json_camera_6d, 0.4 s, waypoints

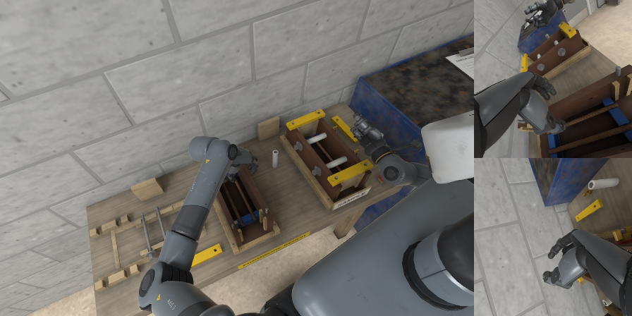R 398 -135 875, -64 -77 4, 32 -21 92, 16, tips 17 23 123, 25 68 124, 6 44 74, -13 41 66. L 19 54 902, 5 59 81, -85 45 -27, 57, tips 17 -9 123, 27 -83 125, 6 -83 125, -16 -84 121. Base. Camera 931, -10 -57 -82
{"right": {"position": [0.398, -0.135, 0.875], "rotation": [0.704, -0.602, -0.378, 0.318, -0.209, 0.925], "gripper": 0.016, "thumb": [0.017, 0.023, 0.123], "index": [0.025, 0.068, 0.124], "middle": [0.006, 0.044, 0.074], "ring": [-0.013, 0.041, 0.066]}, "left": {"position": [0.019, 0.054, 0.902], "rotation": [0.520, 0.674, -0.526, -0.853, 0.447, -0.270], "gripper": 0.057, "thumb": [0.017, -0.009, 0.123], "index": [0.027, -0.083, 0.125], "middle": [0.006, -0.083, 0.125], "ring": [-0.016, -0.084, 0.121]}, "base": [0.000, 0.000, 0.000]}

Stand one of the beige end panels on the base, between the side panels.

{"right": {"position": [0.383, -0.150, 0.862], "rotation": [0.854, -0.520, -0.013, -0.027, -0.070, 0.997], "gripper": 0.019, "thumb": [0.017, 0.022, 0.123], "index": [0.025, 0.071, 0.125], "middle": [0.006, 0.043, 0.075], "ring": [-0.013, 0.041, 0.066]}, "left": {"position": [-0.062, 0.042, 0.894], "rotation": [0.813, 0.468, -0.346, -0.582, 0.642, -0.500], "gripper": 0.057, "thumb": [0.017, -0.010, 0.123], "index": [0.027, -0.083, 0.124], "middle": [0.006, -0.083, 0.125], "ring": [-0.016, -0.083, 0.121]}, "base": [0.000, 0.000, 0.000]}
